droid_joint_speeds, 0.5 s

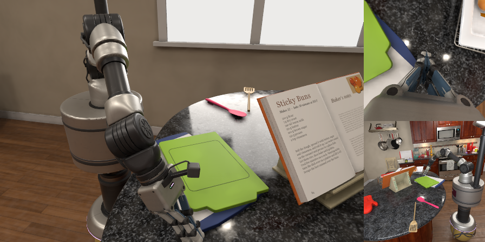R joints 56 59 66 35 40 -72, 499 -524 30, 49 -7 -87, -15 -99 0, 0. Torso joints 85. Camera 576 -896 503, -22 86 -45, 97 24 -1

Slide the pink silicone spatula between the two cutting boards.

[-0.06, -0.10, 0.22, 0.12, -0.04, -0.24, 1.00, 0.000]
